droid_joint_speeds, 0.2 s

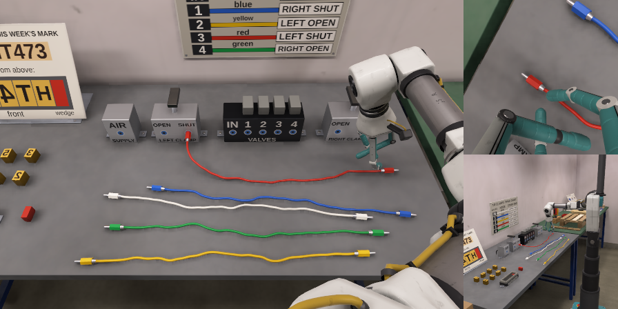R joints 44 63 -42 67 -132 88 92, 520 -643 907, -3 -38 -92, 8 92 -39, 43, tips 0 53 154, 14 7 200, -14 8 200. Torso joints 468. Base. Camera 40 -193 1594, 62 -7 -78, -13 -99 -2

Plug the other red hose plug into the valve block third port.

[-0.06, -0.02, -0.01, -0.08, 0.00, -0.09, 0.03, 0.75, 0.000, 0.000, 0.000, 0.000, 0.000, 0.000, 0.000, 0.000, 0.000, 0.000, 0.000, 0.000, 0.00]
